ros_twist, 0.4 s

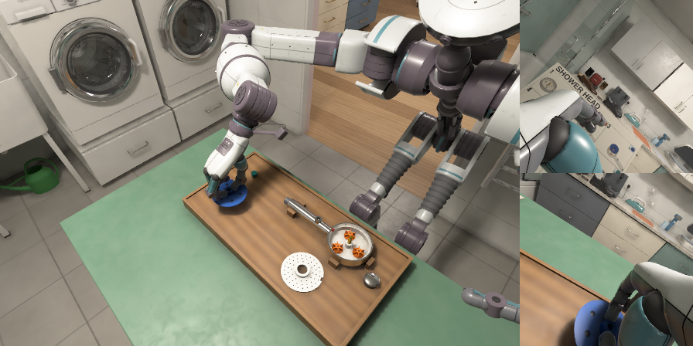R 714 -264 72, 5 -1 -100, 100 -7 5, 6, tips 24 37 133, 27 74 135, 9 54 80. L 759 309 276, 49 -85 -19, -87 -49 -7, 119, tips 21 13 152, 30 -130 154, 6 -130 154. Camera 1011 208 701, -46 -52 -71, -72 70 -5

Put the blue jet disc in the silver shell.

right_twist: {linear: {x: -0.060, y: 0.183, z: 0.038}, angular: {x: 0.00, y: -0.01, z: 0.56}}
right_gripper: {position: 0.000}
right_thumb: {thumb_x: 0.000, thumb_y: 0.000, thumb_z: 0.000}
right_index: {index_x: 0.000, index_y: 0.000, index_z: 0.000}
right_middle: {middle_x: 0.000, middle_y: 0.000, middle_z: 0.000}
left_twist: {linear: {x: 0.000, y: 0.000, z: 0.000}, angular: {x: 0.00, y: 0.00, z: 0.00}}
left_gripper: {position: 0.119}
left_thumb: {thumb_x: 0.000, thumb_y: 0.000, thumb_z: 0.000}
left_index: {index_x: 0.000, index_y: 0.000, index_z: 0.000}
left_middle: {middle_x: 0.000, middle_y: 0.000, middle_z: 0.000}
